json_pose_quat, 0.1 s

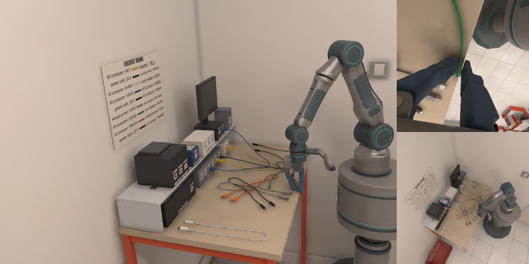R 290 282 825, -6 1 -100, -99 -10 6, 13. Base. Camera -48 1744 1594, 46 -83 -31, -88 -46 -8
{"arm": {"position": [0.290, 0.282, 0.825], "rotation": [0.015, 0.742, -0.670, -0.025], "gripper": 0.013}, "base": [0.000, 0.000, 0.000]}

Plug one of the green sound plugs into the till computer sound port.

{"arm": {"position": [0.290, 0.279, 0.829], "rotation": [-0.026, 0.738, -0.670, -0.075]}}
